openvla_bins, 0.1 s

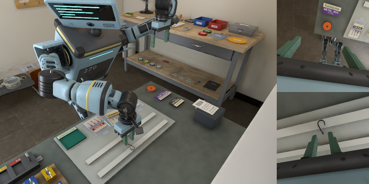R -44 211 814, -2 82 58, -69 41 -59, 28. L 121 -283 1054, -2 82 57, -69 40 -60, 110. Base. Camera 687, 2 -82 -57

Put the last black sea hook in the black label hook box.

128 128 128 128 128 128 64 128 128 128 128 128 128 255 128 128 128
